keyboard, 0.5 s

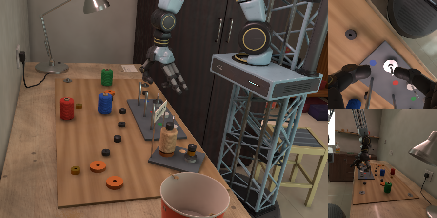R 26 524 1412, 0 100 -1, 86 -1 -50, 42, tips 0 -33 158, 30 123 159, 0 32 160, -30 123 158. Camera 623, 4 41 91, 99 -11 0

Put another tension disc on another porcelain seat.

> a27 f21 w104 e7 index 0 0 -1
